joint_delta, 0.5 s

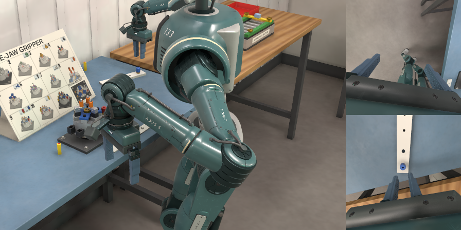R joints 88 105 -107 86 -88 70 -72, 247 -648 95, 0 0 -100, 79 -61 0, 24. L joints -44 66 65 135 91 -115 61, 232 420 238, -1 -1 -100, 58 -82 0, 110. Torso joints 482. Base. Camera 128 1432 945, -2 -87 -48, -100 0 3

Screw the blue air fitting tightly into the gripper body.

R465453429473530398508505 L500499500500500500499500 B500500500
